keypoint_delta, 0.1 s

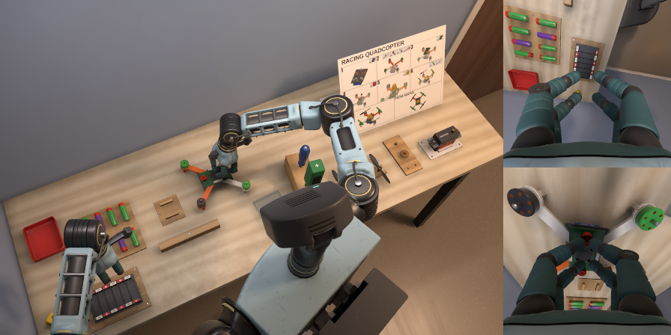R -55 1408 760, -14 99 -9, 53 0 -85, 4, tips 19 -10 131, 19 10 131, -19 11 131, -19 -10 131. L -324 1206 370, 0 100 0, 59 0 -81, 16, tips 19 16 131, 19 -16 131, -19 -16 131, -19 16 131. Base. Camera 1477, 3 88 48, 100 -3 0

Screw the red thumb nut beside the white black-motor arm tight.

R500508499505499530479499512t500495502i500499500m500500500r500500500 L499501501503499496498499503t500500500i500500500m500500500r500500500 B500500500
